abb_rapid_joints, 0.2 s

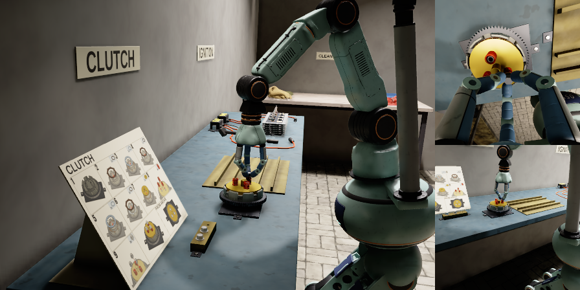R joints -28 12 115 -6 46 169, 354 197 97, -1 0 -100, -73 -69 1, 10, tips 0 -12 147, 13 7 145, -11 6 146. Torso joints 249. Base. Camera 290 1419 476, 13 -96 -24, -99 -14 3
MoveAbsJ [-28.5,11.8,114.9,-5.8,45.8,169.0], vmax, fine, tool0;
g_MoveTo 9.7;
Set_thumb [0.0,-11.6,146.5];
Set_index [13.2,6.7,145.4];
Set_middle [-10.8,5.5,146.1];
Set_torso [248.8];
Set_base [0.0,0.0,0.0];

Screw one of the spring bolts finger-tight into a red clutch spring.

MoveAbsJ [-28.3,11.7,115.1,-5.8,45.8,163.6], vmax, fine, tool0;
g_MoveTo 7.7;
Set_index [13.2,6.7,145.3];
